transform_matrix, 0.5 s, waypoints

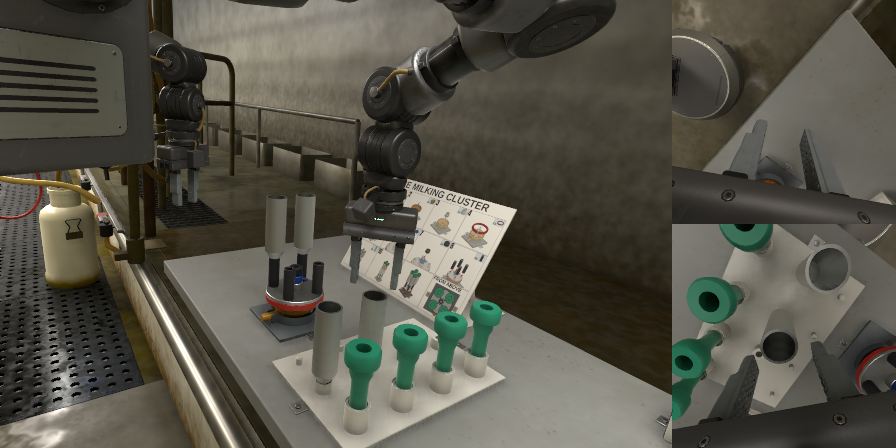R 473 -248 181, -1 0 -100, -36 93 1, 54. L 499 260 214, 0 0 -100, 99 11 0, 35. Base. Camera -111 -530 460, 81 51 -29, 55 -83 7
right matrix: -0.934 -0.357 -0.006 0.473 -0.357 0.934 0.004 -0.248 0.004 0.006 -1.000 0.181; gripper: 0.054
left matrix: -0.109 0.994 0.000 0.499 0.994 0.109 0.001 0.260 0.001 0.000 -1.000 0.214; gripper: 0.035
base: 0.000 0.000 0.000

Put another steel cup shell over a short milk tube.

right matrix: -0.934 -0.357 -0.003 0.471 -0.357 0.934 0.003 -0.254 0.002 0.004 -1.000 0.126
left matrix: -0.109 0.994 -0.001 0.500 0.994 0.109 0.000 0.261 0.001 -0.001 -1.000 0.214
